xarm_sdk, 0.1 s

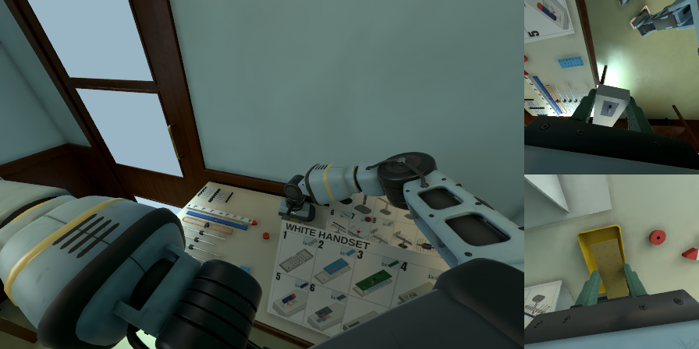R 537 -294 76, 0 -1 -100, 56 83 -1, 41. L 232 34 274, 22 19 -96, -62 79 1, 51. Base. Camera 116 -28 667, 79 -25 -56, -31 -95 0
right.set_servo_cartesian([537.2, -294.2, 76.4, -179.4, 0.3, 145.9])
right.set_gripper_position(319)
left.set_servo_cartesian([232.0, 33.9, 274.1, 179.3, 17.1, -142.3])
left.set_gripper_position(396)
base.move(0.0, 0.0, 0.0)

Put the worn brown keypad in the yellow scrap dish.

right.set_servo_cartesian([532.2, -298.8, 71.4, -179.4, 0.3, 144.4])
right.set_gripper_position(300)
left.set_servo_cartesian([232.1, 34.2, 274.0, 179.3, 17.1, -142.3])
left.set_gripper_position(319)
base.move(0.0, -0.1, 0.0)
